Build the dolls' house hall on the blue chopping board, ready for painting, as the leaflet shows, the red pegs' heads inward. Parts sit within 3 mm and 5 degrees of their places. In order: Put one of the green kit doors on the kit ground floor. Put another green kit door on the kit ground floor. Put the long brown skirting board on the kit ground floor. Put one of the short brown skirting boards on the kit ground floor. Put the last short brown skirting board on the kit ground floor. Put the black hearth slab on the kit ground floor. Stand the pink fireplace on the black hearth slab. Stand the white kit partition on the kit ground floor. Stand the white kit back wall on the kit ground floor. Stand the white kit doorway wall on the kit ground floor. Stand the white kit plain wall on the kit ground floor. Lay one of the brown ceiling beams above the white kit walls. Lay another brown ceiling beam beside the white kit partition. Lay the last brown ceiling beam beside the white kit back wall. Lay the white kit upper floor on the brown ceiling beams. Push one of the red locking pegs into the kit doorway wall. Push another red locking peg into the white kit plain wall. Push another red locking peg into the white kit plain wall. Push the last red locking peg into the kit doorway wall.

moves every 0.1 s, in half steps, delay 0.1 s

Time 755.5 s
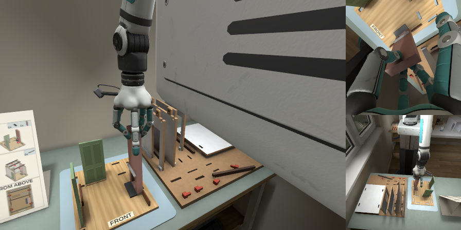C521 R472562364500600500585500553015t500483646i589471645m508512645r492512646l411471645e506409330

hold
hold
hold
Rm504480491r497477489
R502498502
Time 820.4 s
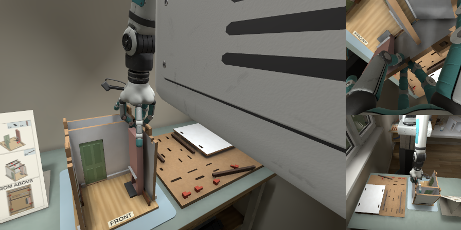C521 R471561378493599512585500552005t500489646i611463630m506508646r495508646l388464629e509409333

hold
hold
hold
hold
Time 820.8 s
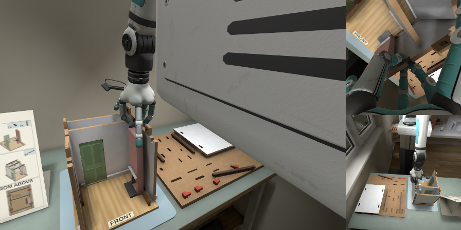C521 R471561378493599512585500552005t500489646i611463630m506508646r495508646l388464629e509409333

R504496501
hold
hold
R502496498
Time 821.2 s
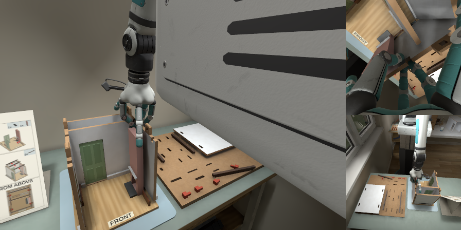C521 R472561378492599512585500552005t500489646i611463630m506508646r495508646l388464629e509409334

hold
R499496496498500500500
R493498495496502497500
R491500494497502495500
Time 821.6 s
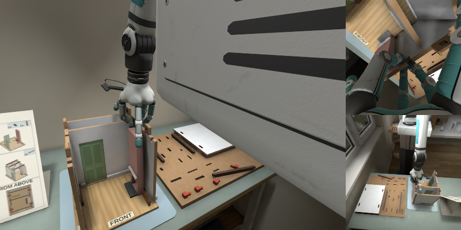C521 R471561378493599511585500552005t500489646i611463630m506508646r495508646l388464629e508409334

hold
hold
hold
hold
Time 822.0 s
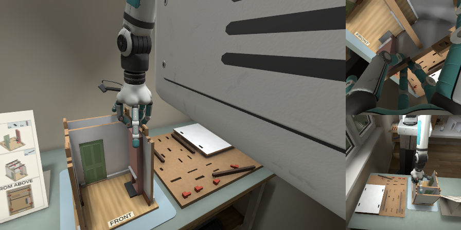C521 R470562377495599510586499552005t500489646i611463630m506508646r495508646l388464629e507411333

hold
R503496494
R505496493
R505496495
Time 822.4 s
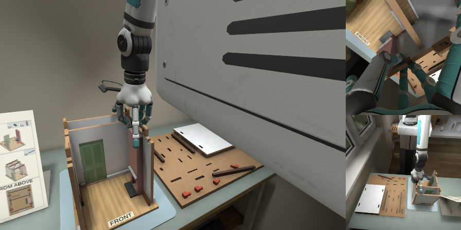C521 R470562376495599510586499552005t500489646i611463630m506508646r495508646l388464629e507410333

R502498498
R502500498
R502500498
R502502498
R502504498
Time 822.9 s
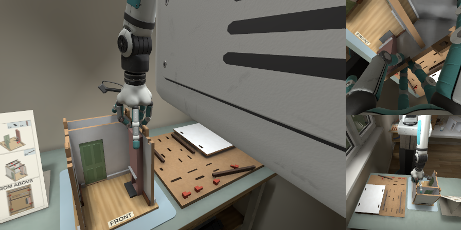C521 R470562376495599510586499552005t500489646i611463630m506508646r495508646l388464629e507411333

R504496499
hold
R502496500
hold
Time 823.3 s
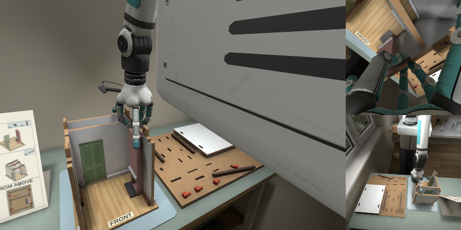C521 R470562376495599510586499552005t500489646i611463630m506508646r495508646l388464629e507411333

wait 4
R502498500
hold
R502500498
R502504498
R502506498
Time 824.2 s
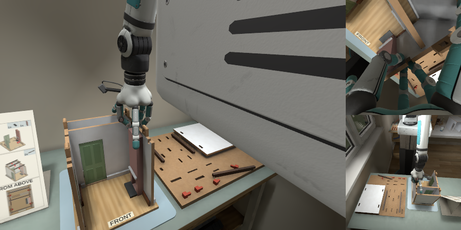C521 R470562376495599510586499552004t500490646i611463630m506508646r495508646l388464629e507411333

R502496500
hold
hold
hold
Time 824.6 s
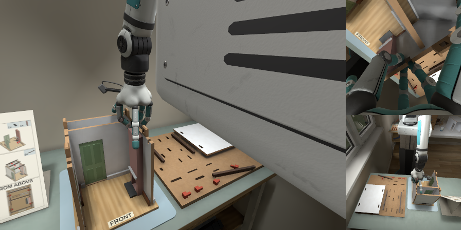C521 R470563377495599510586499552005t500490646i611463630m506508646r495508646l388464629e507411333

R505494497
hold
hold
R502492500
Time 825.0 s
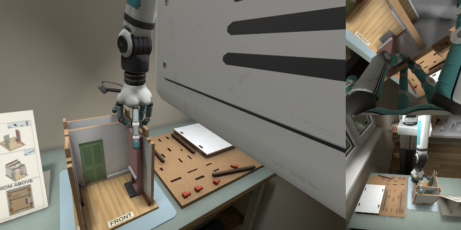C521 R470562376495599510586499552005t500490646i611463630m506508646r495508646l388464629e507411333

R502490500
R502492498
R505494497
hold
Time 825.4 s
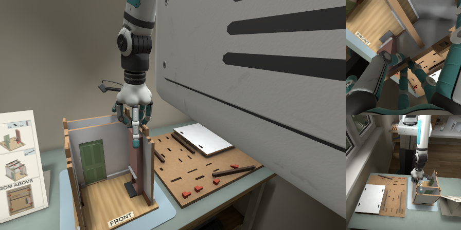C521 R470562376495599510586499552005t500490646i611463630m506508646r495508646l388464629e507410333

hold
R502496500
R500496502498500500500
hold
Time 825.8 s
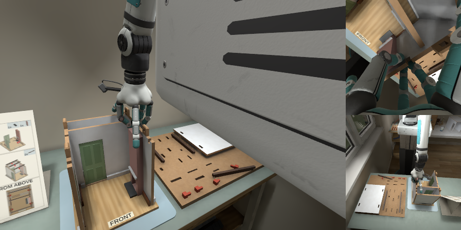C521 R470562376495599509586499552005t500490646i611463630m506508646r495508646l388464629e507410333

hold
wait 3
R504498499
R507498497
R507498497
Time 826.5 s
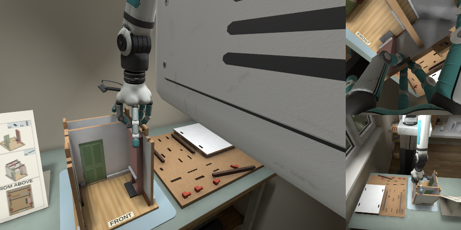C521 R470562377495599509586499552005t500490646i611463630m506508646r495508646l388464629e507411333

R504498499
hold
R502500500
R502502498
